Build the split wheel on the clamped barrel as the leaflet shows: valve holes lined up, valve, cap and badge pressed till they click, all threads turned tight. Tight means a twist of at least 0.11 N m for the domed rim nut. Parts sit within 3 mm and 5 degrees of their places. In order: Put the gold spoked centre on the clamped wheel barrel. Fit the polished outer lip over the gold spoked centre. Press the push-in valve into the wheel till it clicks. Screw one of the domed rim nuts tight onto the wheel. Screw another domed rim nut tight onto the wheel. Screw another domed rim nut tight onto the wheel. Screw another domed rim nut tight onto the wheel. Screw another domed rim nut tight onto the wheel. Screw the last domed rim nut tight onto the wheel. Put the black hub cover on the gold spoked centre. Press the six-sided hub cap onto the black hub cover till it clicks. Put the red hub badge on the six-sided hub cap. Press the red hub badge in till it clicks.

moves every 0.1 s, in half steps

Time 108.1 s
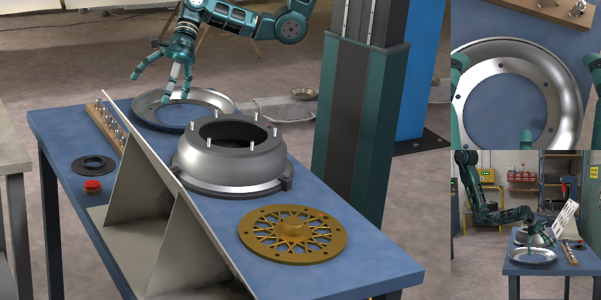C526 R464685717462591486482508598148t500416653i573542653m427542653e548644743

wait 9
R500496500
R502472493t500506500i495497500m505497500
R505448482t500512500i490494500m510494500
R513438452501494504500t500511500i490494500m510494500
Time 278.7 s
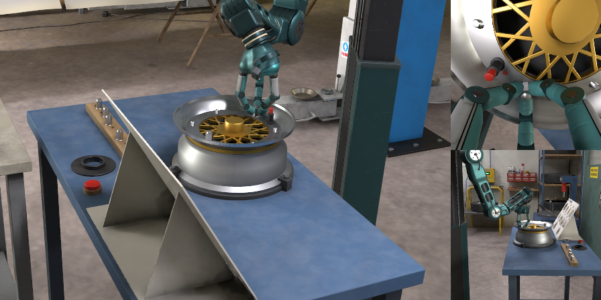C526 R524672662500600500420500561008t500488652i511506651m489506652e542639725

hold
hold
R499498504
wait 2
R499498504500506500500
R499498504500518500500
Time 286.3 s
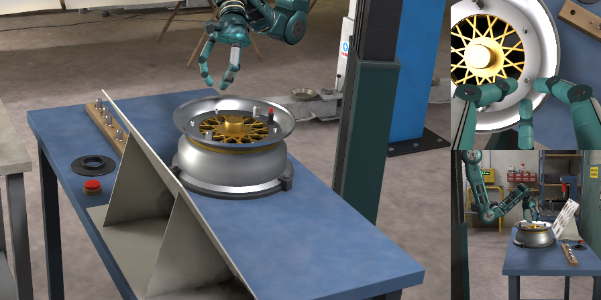C526 R499658666479593470462521590024t500479652i518510652m483510652e545643738

R393508506486544502500
R391512505491544497500
R393518504490544495500
R395524504492544494500
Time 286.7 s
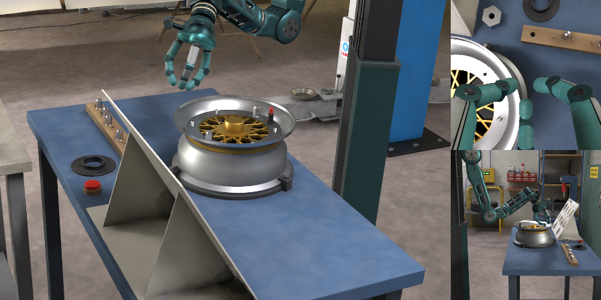C526 R477660667471591469492530595024t500479652i518510652m483510652e540642737

R396530501495544491500
R399536498503540482500
R405542495514538471500
R412548492521532465500
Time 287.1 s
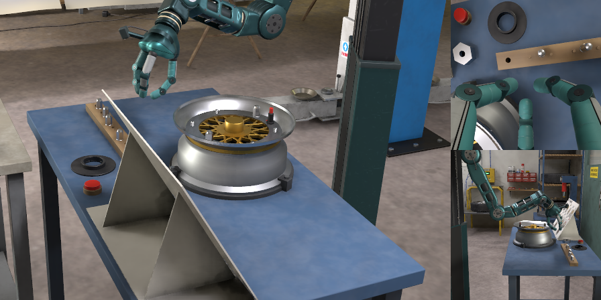C526 R456667668476595480524526594024t500479652i518510652m483510652e527636730

R424552491525528464500
R441554492523522466500
R457554494517518474500
R477552499512512484500
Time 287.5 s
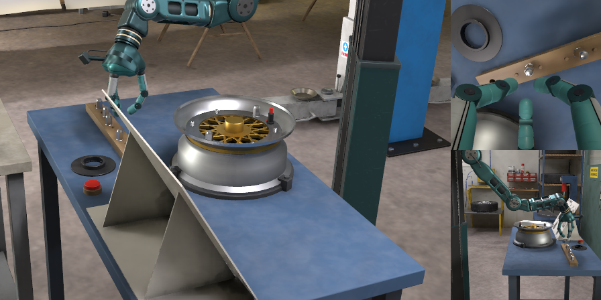C526 R443679667497600497543504590024t500479652i518510652m483510652e509622719

R492548500
R499532498502502499500
R502516499
hold
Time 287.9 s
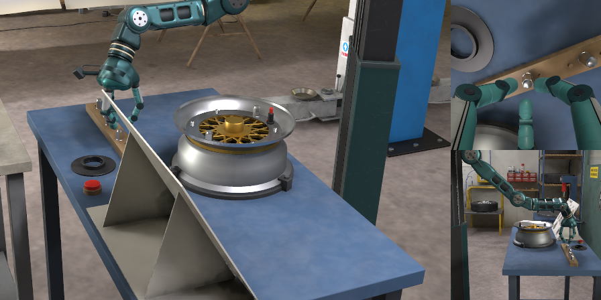C526 R442686667500600500546500589024t500479652i518510652m483510652e505618717

R502500499
hold
R500506500
R501516504
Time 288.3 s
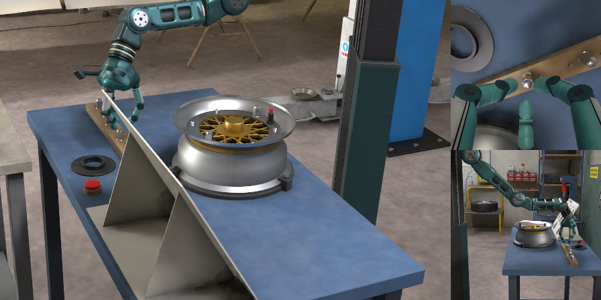C526 R442686667500600500546500589024t500479652i518510652m483510652e506618717

R501522504
R501526502
R498524501
R500520500
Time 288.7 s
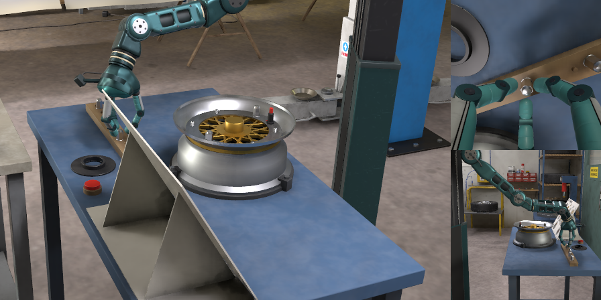C526 R442691667500600500546500589024t500479652i518510652m483510652e505617717

R501514502
hold
hold
hold
R500500500t500505500i496498500m503498500
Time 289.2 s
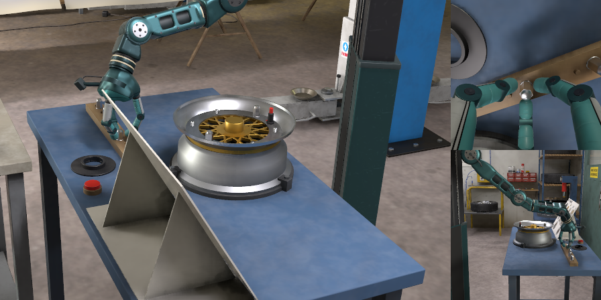C526 R442693667500600500546500589024t500479652i518510652m483510652e504617717

hold
Rt500505500i496497500m504498500
Rt500505500i496497500m504498500
Rt500505500i496497500m504498500
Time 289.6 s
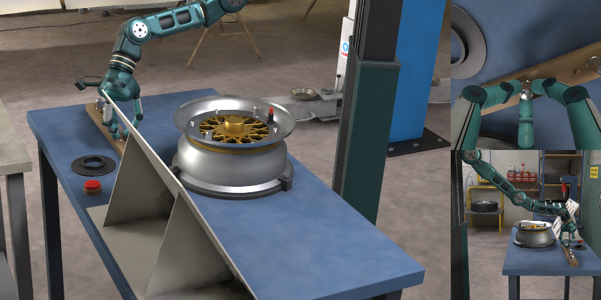C526 R442693667500600500546500589014t500485652i514508653m486508652e504617716

Rt500501500i499499500m504498500
Rt500512493i484491489m516491490
Rt500522486i472484478m527484479
Rt500524485i470483476m529483476
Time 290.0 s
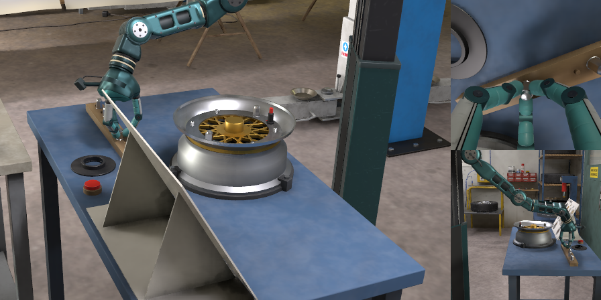C526 R442693667500600500546500589009t500488652i511507652m489507652e504617716

Rt500523485
Rt500525483i469482474m530483474
Rm531482474
Rt500526483i468481472m531482473
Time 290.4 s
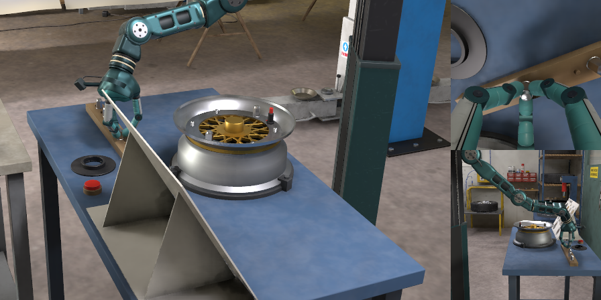C526 R442693667500600500546500589008t500488651i511506651m489506651e504617716

Rt500526482i466481471m532481471
Rt500527482i466480470m533481471
R499500498
hold
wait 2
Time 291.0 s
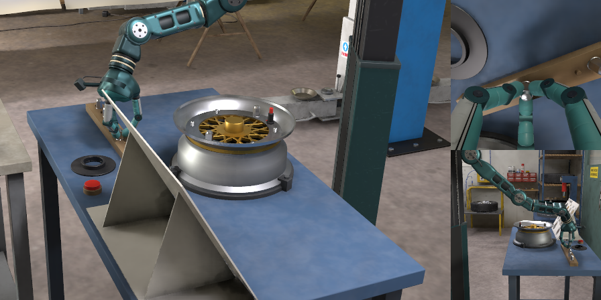C526 R442693667500600500546500589008t500488651i511506651m489506651e504616716

R501472498498496501500
R507442494495490506500
R517424487490482515500
R534422480484474523500
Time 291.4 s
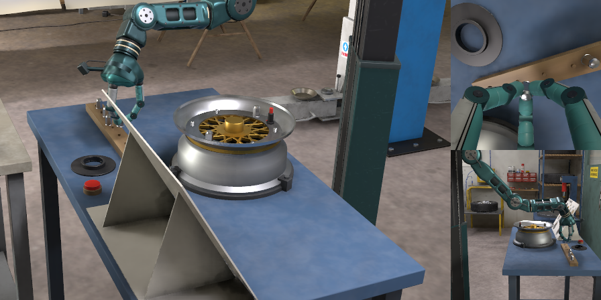C526 R444681665492600495537508593008t500488651i511506651m489506651e509622719

R546426472480466531500t500526482i467481471
R554434465477460536500
R562442457480456537500
R569448452485452534500
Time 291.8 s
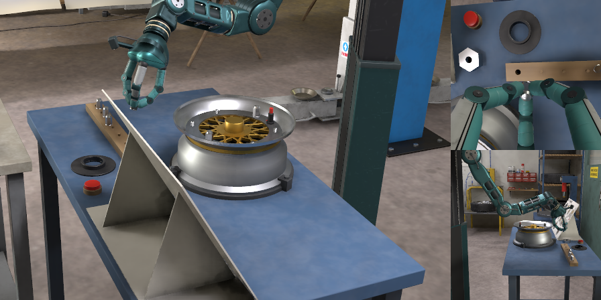C526 R455667657472593475505527596008t500488651i511506651m489506651e523633725

R578454448495446526500t500527482i466480470m533481470
R584458444503442518500
R587464443510440514500
R588472445512440513500
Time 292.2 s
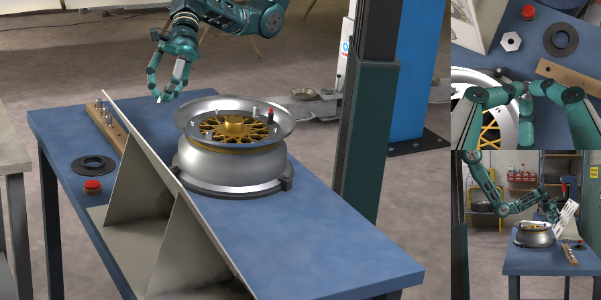C526 R472659646471590466463522590008t500488651i511506651m489506651e528635723

R591480446512440513500
R592482446510440512500
R593488448515442508500
R592494450520444505500
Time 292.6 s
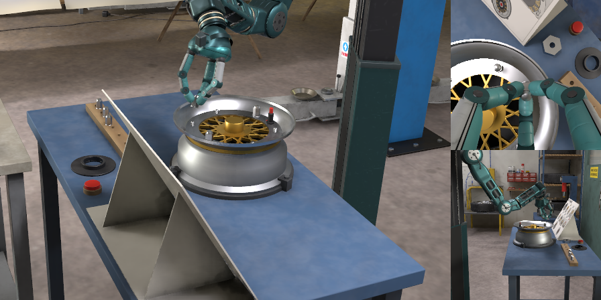C526 R492656635479591464427510568008t500488651i511506651m489506651e529632716

R588500453528448496500
R583506455535452492500
R577510457538454489500
R574514460540458488500
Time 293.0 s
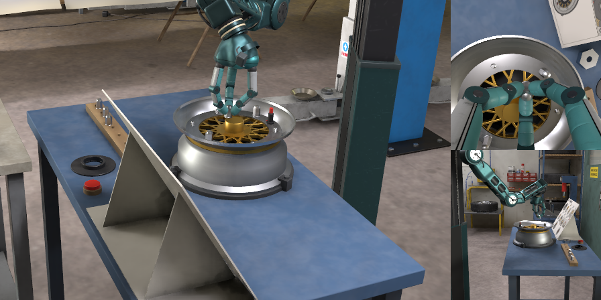C526 R509658626493598483408501540008t500488651i511506651m489506651e528622700

R570520467535462490500
R562526471527468492500
R545534483515478494500
R524536491507488496500
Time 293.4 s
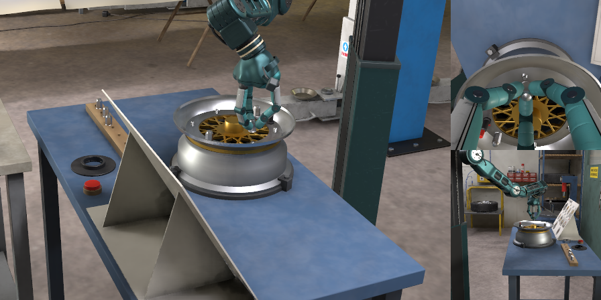C526 R521664621500600500402500521008t500488651i511506651m489506651e530609686

R506530500502494499500
hold
hold
R500500500
hold
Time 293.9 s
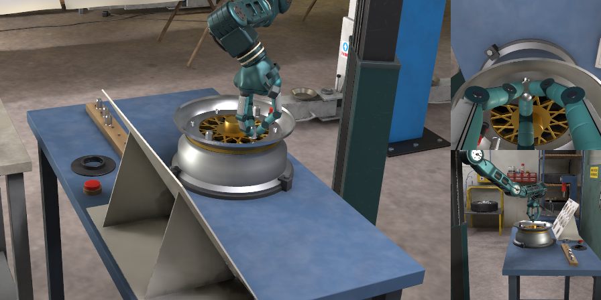C526 R521667621500600500402500519008t500488651i511506651m489506651e530608685

hold
R500500500
R500504500
R500508500
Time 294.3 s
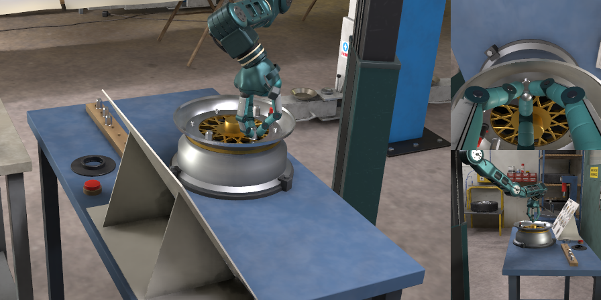C526 R521668621500600500402500519008t500488651i511506651m489506651e530608685

R500508500
R500508500
R500510500
R500510500499500498500
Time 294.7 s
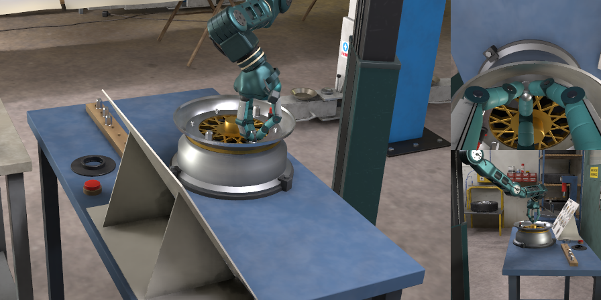C526 R521670621500600500402500519008t500488651i511506651m489506651e530608685

R500510500
R500510500
hold
hold
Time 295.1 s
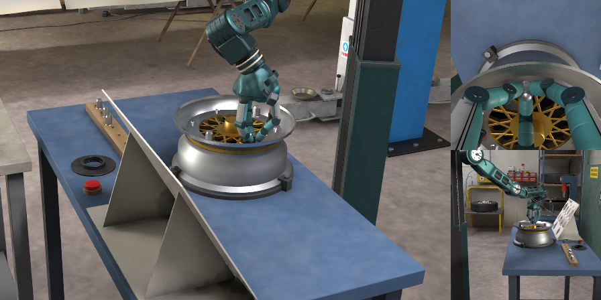C526 R521671621501600500402501519008t500488651i511506651m489506651e530607685

R501502498501548502500
R499502498501594502500
R500502500500618500500
R500502500499622498500
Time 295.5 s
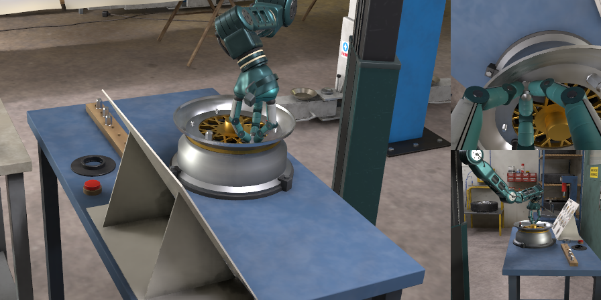C526 R521671621500600501432500574008t500488651i511506651m489506651e534618693

R500502500500626500500
R500500500500620500500t500522486i472483478m529484477
R500492500498580501500t500509495i488493493m512493493
R500484500498528501500t500499500i500500501m500500501
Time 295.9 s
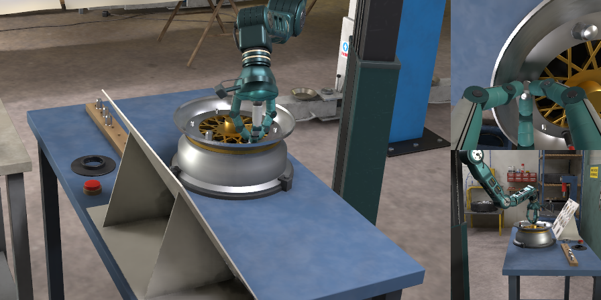C526 R521671621501600500494500600010t500487651i512507652m489507652e540626700

R500482500501462502500t500499500i501500500m499500500
R500482500500412500500t500499499i501500499m499501499
R498492501500384500500t500498500i501500499m499501499
R498500501499378498500t500500501i499500500m499500500
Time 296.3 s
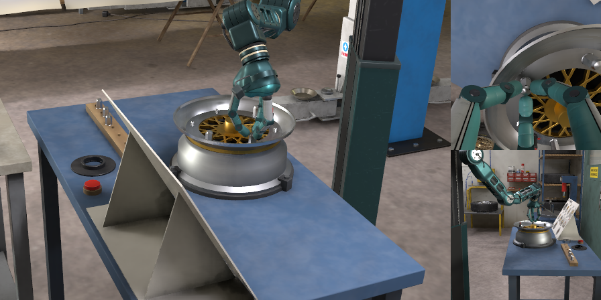C526 R521668621499600501437499577014t500485651i513508652m487508651e536622696

R499508498499382498500t500502499i495497497m505497498
R499516498499388498500t500515492i480488487m519489488
R500514500499448498500t500499500i499500500m500500501
R500512500500538500500t500503500i497498500m505497498
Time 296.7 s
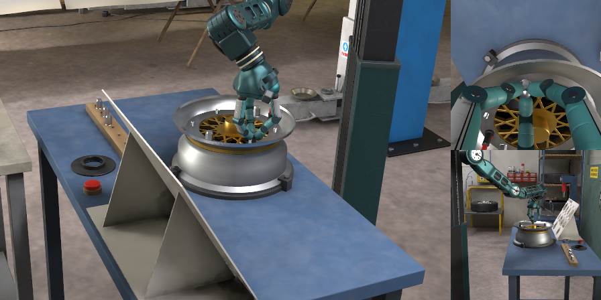C526 R520669621500600500406500534010t500487651i511506651m487507651e530610687

R500512500502602499500t500502500
R501510502502624499500t500505498i495497498m507496496
R501506502500628500500t500506497i493496496m508495496
R502506501501626502500
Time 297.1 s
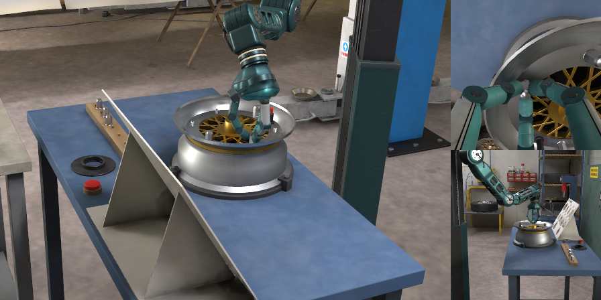C526 R520670621501600501464499593011t500486651i511506651m487507651e536623697

R502500499498596501500t500503499i497498498m504498498
R502492499t500499500i500500501m499500500
R502490499498484501500i501500500m499501500
R502490499501426502500t500498500i501501500m498501500
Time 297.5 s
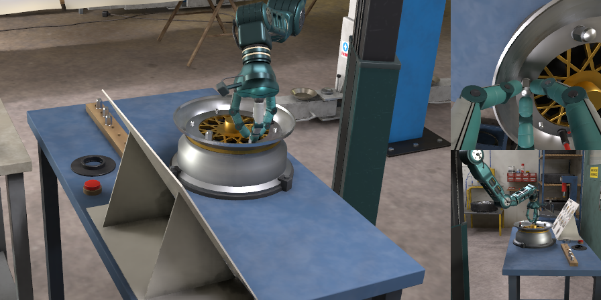C526 R521669621500600500480500598014t500485652i513508653m487508651e540626699

R500494500500392500500t500497500i501501499m498501500
R498496499498380499500t500498501i501500500m498501501
R498504499498380499500t500503501m502499501
R498512499500386500500
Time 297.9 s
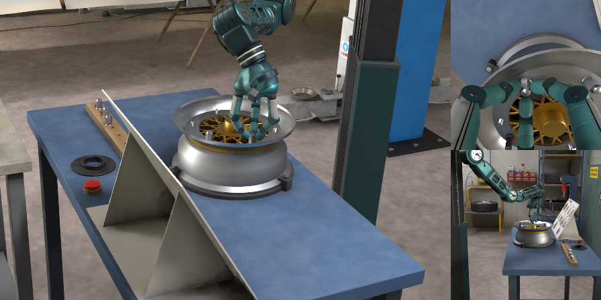C526 R521669621500600500414500550016t500485653i514508652m486508652e533617692

R499516498500424500500m504498500
R499510498499510498500t500505497i493496497m506497497
R499504502500586500500t500511493i484491491m515491490
R501500502500620500500t500514492i481489488m520489487
